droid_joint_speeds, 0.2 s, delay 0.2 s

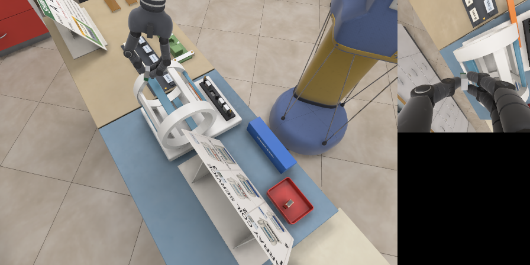R joints -15 121 12 90 -67 18 -7, 732 -784 305, 32 -14 -94, -35 90 -26, 9, tips 0 -16 176, 15 15 178, -15 17 178. Torso joints 612. Base. Camera 1130 -470 844, -41 -16 -90, -34 94 -1

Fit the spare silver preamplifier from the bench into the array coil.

[0.25, 0.14, -0.29, 0.42, -0.01, 0.25, -0.02, 1.00, 0.000, 0.000, 0.000, 0.000, 0.000, 0.000, 0.000, 0.000, 0.000, -0.005, 0.000, 0.000, 0.00]
